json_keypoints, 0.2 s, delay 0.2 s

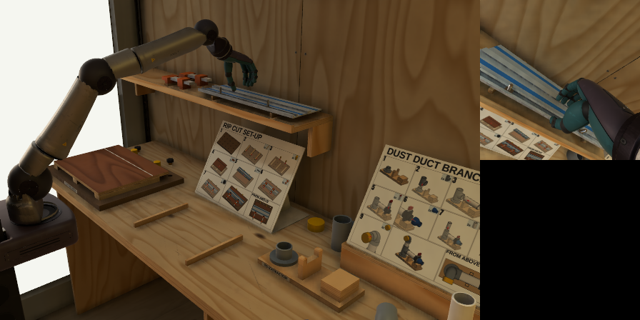R 740 -118 450, 18 0 -98, 98 -1 18, 38, tips 15 20 125, 21 73 126, 4 73 126, -12 74 122, -27 76 109. Base. Camera -308 -1304 811, 61 70 -37, 75 -66 -1
{"arm": {"points": [719.1, -118.8, 568.4, 712.0, -118.1, 445.2, 768.7, -118.5, 455.4], "thumb": [15.3, 20.4, 124.6], "index": [20.6, 72.9, 125.6], "middle": [4.4, 73.2, 125.7], "ring": [-12.4, 73.7, 121.9], "little": [-27.2, 76.1, 109.4]}, "base": [0.0, 0.0, 0.000]}

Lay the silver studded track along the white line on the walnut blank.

{"arm": {"points": [722.3, -120.6, 551.1, 715.2, -119.9, 427.9, 772.0, -120.3, 438.1], "thumb": [15.2, 20.2, 124.8], "index": [20.6, 73.1, 125.7], "ring": [-12.5, 73.6, 121.9], "little": [-27.2, 75.9, 109.4]}, "base": [0.1, -0.1, 0.000]}
